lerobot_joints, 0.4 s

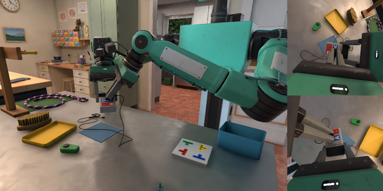R joints 58 48 -48 109 -104 85 -4, 608 -205 124, 27 36 -89, 82 -58 2, 55. L joints 69 5 -62 89 -122 79 -138, 623 -167 151, 30 -51 -81, -56 -78 28, 9. Torso joints 575. Camera 1002 281 318, -75 -59 -28, -62 78 1
{"right_j1.pos": 58.2, "right_j2.pos": 47.7, "right_j3.pos": -48.5, "right_j4.pos": 109.5, "right_j5.pos": -104.5, "right_j6.pos": 84.9, "right_j7.pos": -3.9, "right_grip.pos": 50, "left_j1.pos": 68.9, "left_j2.pos": 4.5, "left_j3.pos": -62.3, "left_j4.pos": 89.2, "left_j5.pos": -122.4, "left_j6.pos": 78.7, "left_j7.pos": -137.9, "left_grip.pos": 8, "t1.pos": 575.3}

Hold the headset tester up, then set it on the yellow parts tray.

{"right_j1.pos": 58.0, "right_j2.pos": 48.1, "right_j3.pos": -47.5, "right_j4.pos": 109.7, "right_j5.pos": -103.5, "right_j6.pos": 83.9, "right_j7.pos": -4.2, "right_grip.pos": 41, "left_j1.pos": 69.0, "left_j2.pos": 4.0, "left_j3.pos": -63.0, "left_j4.pos": 87.9, "left_j5.pos": -121.4, "left_j6.pos": 79.3, "left_j7.pos": -138.7, "left_grip.pos": 0, "t1.pos": 575.3}
